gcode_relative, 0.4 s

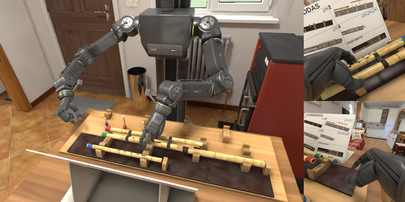R 613 -273 97, 21 64 -74, 97 -1 26, 13, tips 13 21 105, 13 57 106, 5 36 62, -8 34 56, -18 33 50. L 637 38 94, 5 -36 -93, -100 1 -5, 44, tips 13 -11 105, 20 -67 106, 6 -67 105, -8 -36 47, -18 -35 43. Base. Camera 1132 227 632, -78 -25 -57, -27 96 -4

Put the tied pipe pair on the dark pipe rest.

T1 G91 G1 X0.0 Y-0.4 Z-0.1 A0.0 B0.0 C0.0 S13.0
T2 G91 G1 X2.4 Y-50.3 Z-13.9 A0.0 B0.0 C0.0 S29.1
